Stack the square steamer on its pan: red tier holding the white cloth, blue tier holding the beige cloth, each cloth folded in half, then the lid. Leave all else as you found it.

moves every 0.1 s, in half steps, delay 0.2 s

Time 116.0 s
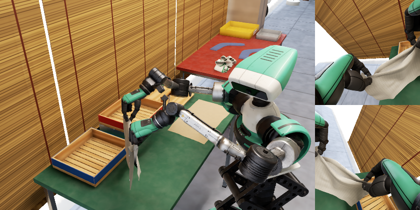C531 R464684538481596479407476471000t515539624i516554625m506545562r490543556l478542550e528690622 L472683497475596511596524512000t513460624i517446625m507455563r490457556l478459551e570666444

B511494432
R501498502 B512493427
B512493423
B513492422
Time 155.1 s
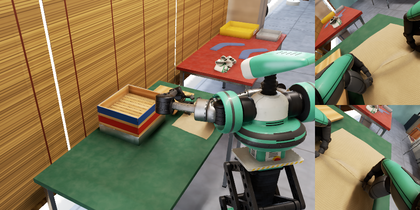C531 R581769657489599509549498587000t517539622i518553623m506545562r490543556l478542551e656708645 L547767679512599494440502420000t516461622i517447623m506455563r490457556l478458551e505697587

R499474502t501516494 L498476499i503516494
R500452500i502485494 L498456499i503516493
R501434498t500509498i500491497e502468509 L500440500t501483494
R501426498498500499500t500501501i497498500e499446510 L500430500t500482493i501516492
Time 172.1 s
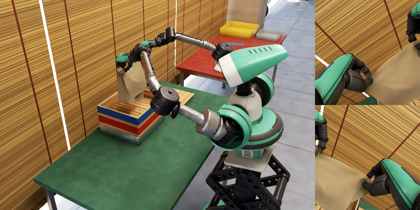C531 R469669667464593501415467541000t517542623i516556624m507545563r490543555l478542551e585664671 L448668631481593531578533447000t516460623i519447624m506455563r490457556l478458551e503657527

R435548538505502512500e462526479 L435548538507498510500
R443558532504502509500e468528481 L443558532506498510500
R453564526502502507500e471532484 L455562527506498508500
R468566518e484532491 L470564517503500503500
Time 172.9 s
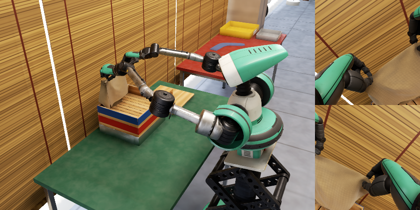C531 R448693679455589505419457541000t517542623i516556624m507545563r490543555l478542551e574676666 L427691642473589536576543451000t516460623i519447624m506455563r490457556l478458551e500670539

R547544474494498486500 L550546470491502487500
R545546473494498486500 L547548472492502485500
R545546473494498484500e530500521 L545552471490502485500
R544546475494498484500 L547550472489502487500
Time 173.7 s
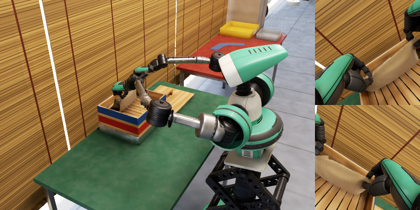C531 R467714668474596496412477542000t517542623i516556624m507545563r490543555l478542551e586679677 L447713630490596524580522444000t516460623i519447624m506455563r490457556l478458551e498671523

R544546475494498486500 L547548472489504487500
R544546475494498484500e518502509 L547548474489504487500
R542544476494498484500 L546548475491502487500
R535536479495498488500 L537540477493502490500
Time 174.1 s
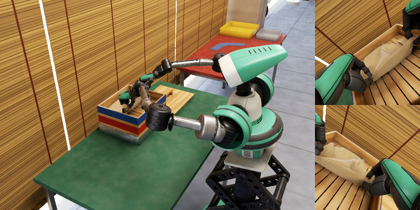C531 R478724662484598492409489541000t516542623i516556624m507545563r490543555l478542551e591681679 L458723625499598518580511441000t516460623i519447624m506455563r490457556l478458551e497673518

R527530485496498491500 L528530483494502492500
R515516492 L515514492495500495500
hold
L500500500
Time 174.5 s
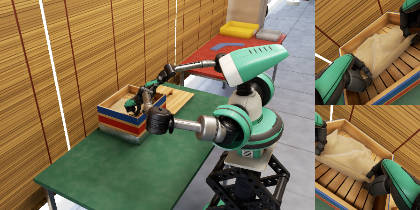C531 R485732658492599488408498540000t516542623i516556624m507545563r490543555l478542551e593683681 L465732620506599513580502440000t516460623i519447624m506455563r490457556l478458551e497674516

hold
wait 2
Rt501517493i503483493r500500501 L502498499t501483493i501517492
R502496501t500505497i501494497m500499503r500498504l500499501 Lt500495497i499505497m500500504r500502503l501501503
Rt499488501i499509501m500499507r500496505l501498505 L500496500t499510501i498489501m500501506r500502507l501502507
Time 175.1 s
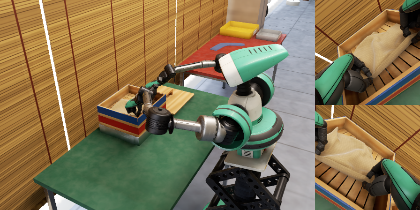C531 R485732658493599488408498540000t516542623i516556624m507545563r490543555l478542551e593683681 L465732620507599512580502440000t516460623i519447624m506455563r490457556l478458551e497674516

Rt499480501i499516501r500498508l501498508 L500496500t500518501i498482501m500501507r500502506l501502505
R501496498t499479502i499518502r500499506 L502496501t500519502i498480502l500501503
Rt499488501i499510501m500500502r500500504l500499504 L502496499t500511501i499489501r500500502l500500502
R501496498m499500505r500500502 L501496498i500497500m500500502r500500502l500500502
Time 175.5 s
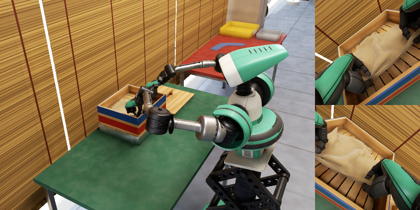C531 R485731658493599488408498540012t516528624i516567625m507544569r490540563l479540557e593682681 L465731620507599512580502440012t515472624i516434625m506457569r490459562l479461556e497674516

R502494501 L500494500m500500502r500500502
R500482500498500499500t500501500i500499500m500500502r500500501 L500482500m500500502r500500502l500500502
R500466500m500500501 L500466500m500500502
R500444500499498498500 L498444499499500498500m500500502
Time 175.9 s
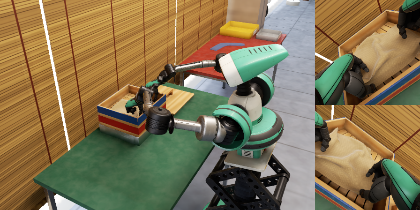C531 R485730658493599488408498540023t515521625i515573626m506543574r490540566l478539559e593682681 L466730620507599512580502440022t515479624i515428625m506457572r490459564l479461558e497673516

R500428500e497490497 L498428499r500501501e508472502
R502422499e496466493 L501424498e510466503
R507428496499500498500 L502428499498502499500
R513442491 L505444497
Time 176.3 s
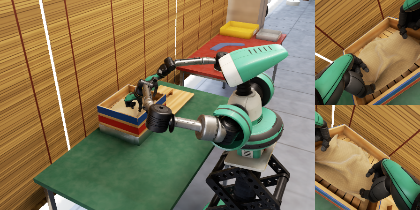C531 R485716658494599487408500539021t515522625i515573626m506543574r490540566l478539559e592677680 L465716620508599512580501440022t515479624i515427625m506457574r490460566l478461560e498668516

R517468490 L507468496
R512486495 L505486497
L502494499
hold
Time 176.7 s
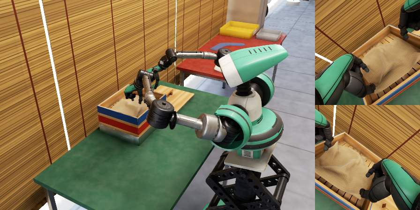C531 R488707656494599487408500539021t515522625i515573626m506543574r490540566l478539559e594674679 L467708619508599511579500439022t515479624i515427625m506457574r490460566l478461560e499665515

hold
R487508503507496498500
R466520509512492495500
R444536516518488495500
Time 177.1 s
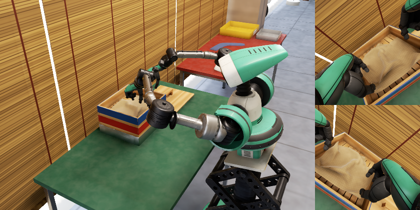C531 R487708657495599488407500538021t515522625i515573626m506543574r490540566l478539559e593674679 L467707619508599511579500439022t515479624i515427625m506457574r490460566l478461560e499665515

R428548519524484494500
R419554523527482493500e425510448
R419556523529482493500
R435554517524486496500
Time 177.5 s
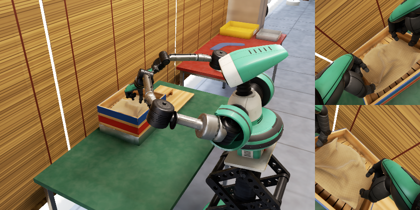C531 R475716661501600502404500529021t515522625i515573626m506543574r490540566l478539559e579676671 L467707619508599511580500439022t515479624i515427625m506457574r490460566l478461560e499665515

R455558512518490497500
R475552510
R491546504504498501500
R499538502
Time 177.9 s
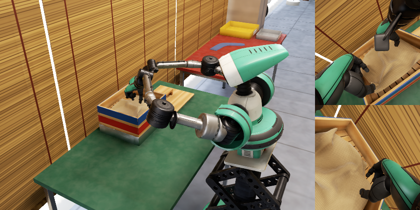C531 R462728665505599517402501519021t515522625i515573626m506543574r490540566l478539559e569681661 L467707619508599511580500439022t515479624i515427625m506457574r490460566l478461560e499665515

R500530500
R500518500
hold
hold
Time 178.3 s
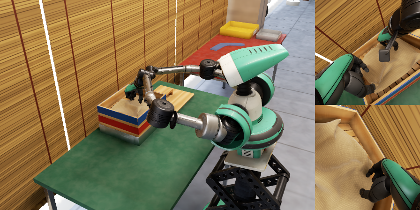C531 R462736665504598517402501519021t515522625i515573626m506543574r490540566l478539559e568684662 L467707619508599511579500439022t515479624i515427625m506457574r490460566l478461560e499665515

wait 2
R500500500
R500502500
hold
R502502501
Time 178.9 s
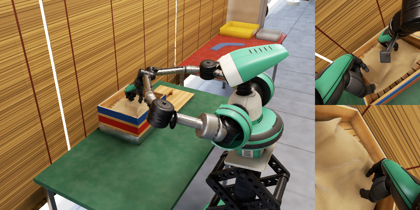C531 R462736665504598518402500519021t515522625i515573626m506543574r490540566l478539559e569685662 L467707619508599511579500439022t515479624i515427625m506457574r490460566l478461560e499665515

R502502501
R504502501500502500500
R506504502500504500500
R510504501502506501500t500499500
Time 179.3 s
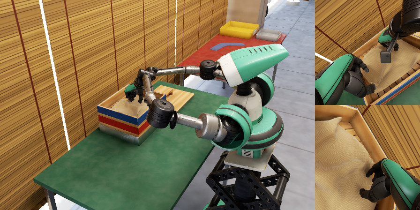C531 R462736665504598517402500520021t515522625i515573626m506543574r490540566l478539559e569685662 L467707619508599511579500439022t515479624i515427625m506457574r490460566l478461560e499665515

R513504499504506499500i500499499
R515502500505508497500
R516502500505508497500t501497500
R515502500507508498500
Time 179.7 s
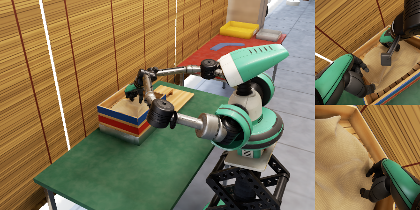C531 R464736665505598519403500524020t515523624i515572625m506543574r490540566l478539559e570684663 L467707619508599511579500439022t515479624i515427625m506457574r490460566l478461560e499665515

R510502501505506497500
R508502500502504499500
hold
Rt500503500i500498500m500500499
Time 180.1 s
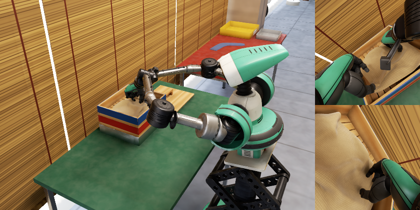C531 R467737666507597522404500529021t515522624i515572625m506543574r490540566l478539559e571683664 L467707619508599511579500439022t515479624i515427625m506457574r490460566l478461560e499665515

Rt501508499i501492499m500500497r500501498l501501498
Rt501514497i501487497r500500497
Rt501511498i501490498m500500497r500500497l501501497
Rt500503500i500499500m500500497r500500497
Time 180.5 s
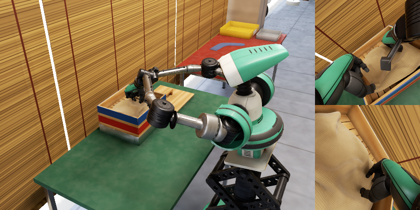C531 R467737666507597522404501529007t516531623i516563623m506543572r490540564l479540558e571683664 L467707619508599511579500439022t515479624i515427625m506457574r490460566l478461560e499665515

Rt499493502i499508502m500500497r500500497l500500498
Ri499507502r500501498
Rt500495501m500500501r500500501l500500501
R500500500m500500503r500500502
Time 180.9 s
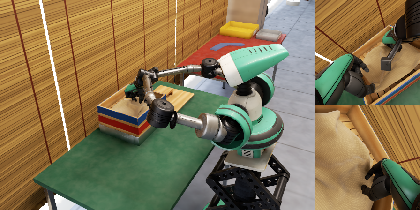C531 R467737666507597522404501529011t515529624i516567624m506543568r490541561l479540555e571683664 L467707619508599511579500439022t515479624i515427625m506457574r490460566l478461560e499665515

Rr500500503l500499502
Rm500500503l500499502
R498502501
R494502500498498499500r500500501
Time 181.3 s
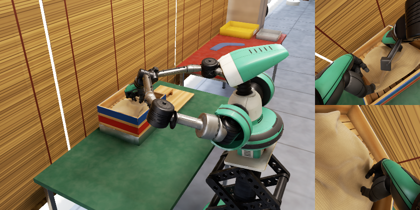C531 R467737666507597522404500529012t515528624i516567625m506543571r490541564l479539558e571683664 L467707619508599511579500439022t515479624i515427625m506457574r490460566l478461560e499665515

R487502501498494501500
R481502503496492501500
R478502504496492501500
R478504504495492503500
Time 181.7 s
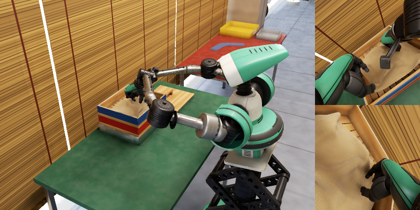C531 R465737666506598521403501525013t515527624i516567625m506543573r490541565l479539558e569684663 L467707619508599511579500439022t515479624i515427625m506457574r490460566l478461560e499665515

R481504503495492503500
R482502503496492501500
R487504501
R494504500
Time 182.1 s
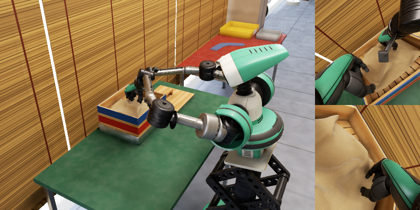C531 R460736666504598518402501519013t515527624i516567625m506543573r490541565l479539558e567686660 L467707619508599511579500439022t515479624i515427625m506457574r490460566l478461560e499665515

hold
hold
R500484500 L484504506499504502500
R498466501499500502500 L468510510499508504500
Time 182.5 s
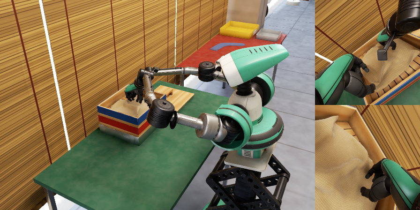C531 R460736666504598518402500519013t515526624i516567625m506543573r490541565l479539558e566686659 L467707619508599511579500439022t515479624i515427625m506457574r490460566l478461560e499665515

R495452503497500503500t500496500i499503500m500500502r500500501l500500501 L456516515498512506500
R494452500495502505500t500495500i500504500 L447518519500516508500
R485462500493504510500 L438520522499518510500
R477476502490504514500 L428522526499520512500
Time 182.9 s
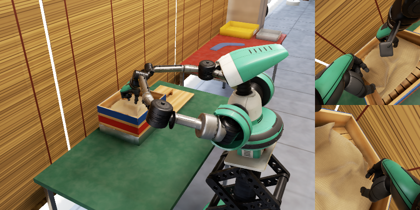C531 R459728667502599516402499519018t515524624i515570625m506543574r490540565l478539559e566683659 L458710622505599509574502433022t515479624i515427625m506457574r490460566l478461560e498668520

R472484503487504517500 L424524527499522512500
R474486505485506517500 L427524525499520512500
R480490505488506513500 L440520521499516510500
R487492501493504510500 L456512515500512508500
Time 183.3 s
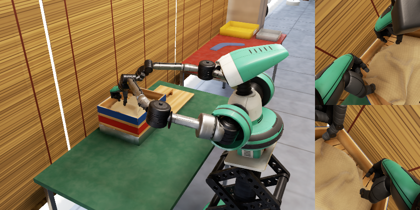C531 R452723667490599505404489524020t515522624i516572625m506543574r490541566l478539559e566684658 L440716628498600507561507421022t515479624i515427625m506457574r490460566l478461560e497675531

R494494500 L478506506500506506500
R498496499499500502500
hold
hold
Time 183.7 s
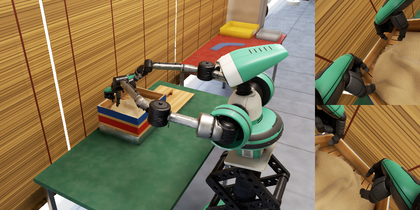C531 R450723667486599504404486526020t515522624i516572625m506543574r490541566l478539559e565684657 L436718629495600507557508419022t515479624i515427625m506457574r490460566l478461560e498678536

hold
hold
R501500498504494501500t500493500i500507500
R500500494508488500500t500490500i500510500 L500498500
R498502491513480499500
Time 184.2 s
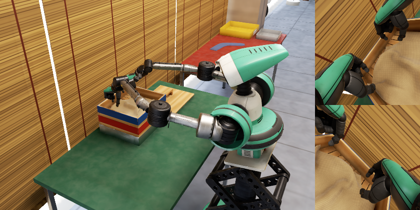C531 R450723667486599504404486525021t515522624i516572625m506543574r490541566l478539559e565684658 L436718629495600507558509419022t515479624i515427625m506457574r490460566l478461560e498678536

R497502489517474498500
R497502487519472499500
R497502487519470499500
R497502487521470500500
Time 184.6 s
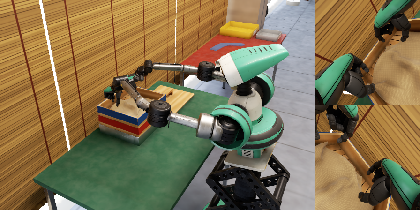C531 R450723665486598512401485508035t515512624i515582625m506543574r490541566l478539559e565685657 L435717629495600507558509419022t515479624i515427625m506457574r490460566l478461560e498678536

R497502487521470500500
R497502487521470498500
R497504487519470497500
R500504485519470499500
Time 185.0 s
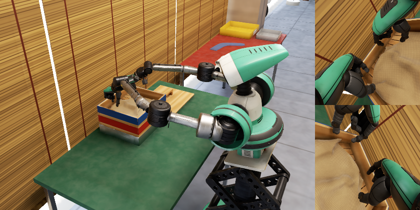C531 R449724663482596524402486483035t515512624i515582625m506543574r490541566l478539559e565686657 L436717629495600507558509419022t515479624i515427625m506457574r490460566l478461560e498678536

R499504487521470500500e499498502
R499502489521470500500 Le500494500
R497504487519470497500
R497512487517472498500
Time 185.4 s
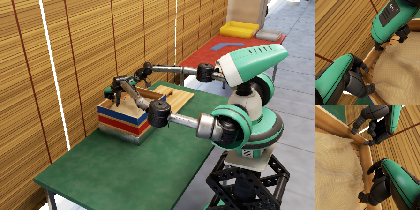C531 R448725660477591534409492459035t515512624i515582625m506543574r490541566l478539559e564686657 L436718629495600507558509419022t515479624i515427625m506457574r490460566l478461560e498678536

R499522489515476498500
R498532491511486499500
R497538495
R497540497500498500500
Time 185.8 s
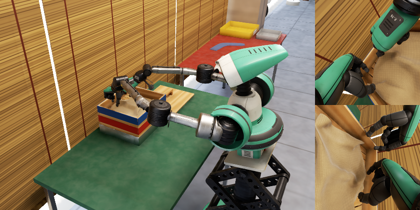C531 R448728658471587540418500442035t515512624i515582625m506543574r490541566l478539559e563689655 L436717629495600507558509419022t515479624i515427625m506457574r490460566l478461560e498678536

R496534499
R498518499
hold
hold
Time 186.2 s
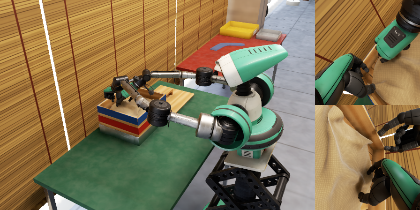C531 R447736658471587540419500441035t515512624i515582625m506543574r490541566l478539559e563692654 L435717629495600507558509419022t515479624i515427625m506457574r490460566l478461560e498678536

Rt500504500i499497500
Rt500506500i499495500
Ri500495500
Rt500504500i500495500
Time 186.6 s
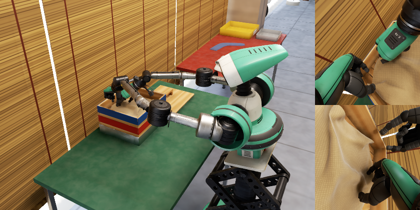C531 R447736658471587540419500441031t515515624i515579625m506543574r490541566l478539559e563692654 L436717629495600507558509419022t515479624i515427625m506457574r490460566l478461560e498678536

Rt500503500i500496500
Ri500496500
Rt500503500i500496500
Rt500503500i500496500
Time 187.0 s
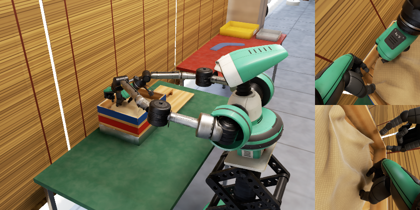C531 R447736658471587540419500441024t515519624i515574625m506543574r490541566l478539559e563692654 L436717629495600507558509419022t515479624i515427625m506457574r490460566l478461560e498678536

Rt500503500i500496500
Rt500503500i500496500
Rt500503500i500496500
Rt500503500i500496500
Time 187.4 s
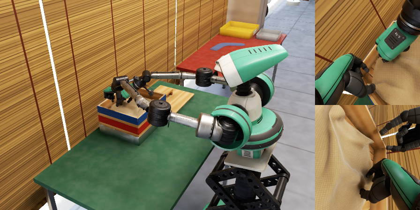C531 R447736658471587540419500441018t515523624i515569625m506543574r490541566l478539559e563692654 L436717629495600507558509419022t515479624i515427625m506457574r490460566l478461560e498678536

Rt500503500i500496500
Rt500503500i500496500
Rt500503500i500496500
Rt500503500i500496500
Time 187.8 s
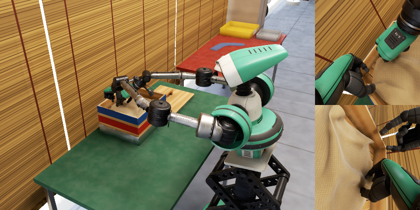C531 R447736658471587540419500441013t515526624i515565625m506543574r490541566l478539559e563692654 L435717629495600507558509419022t515479624i515427625m506457574r490460566l478461560e498678536

Rt499503500i500495500
Rt500503500i501495500
Rt500504500i501495500
Ri500495500
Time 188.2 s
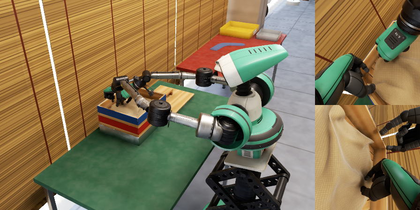C531 R447736658471587540419500441007t515529624i516560625m506543574r490541566l478539559e563692654 L436717629495600507558509419022t515479624i515427625m506457574r490460566l478461560e498678536

Rt500504500i500495500
Rt500504500i501495500
Rt500504500i501495499
Rt500504500i501495499
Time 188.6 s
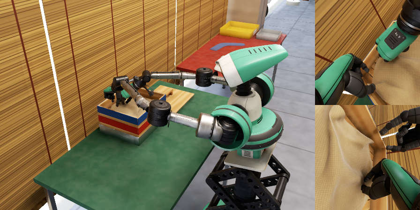C531 R447736658471587540419500441000t515534624i516554626m506543574r490541566l478539559e563692654 L436717629495600507558509419022t515479624i515427625m506457574r490460566l478461560e498678536

Rt499504500i500496499
Rt500504500
Rt500504500i500497499
Rt500505500
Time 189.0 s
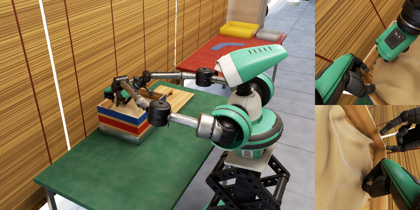C531 R447736658471587540419500441000t515537624i517550625m506543574r490541566l478539559e563692654 L436717629495600507558509419022t515479624i515427625m506457574r490460566l478461560e498678536

Rt500506500
Rt500507499
Rt500508499
hold
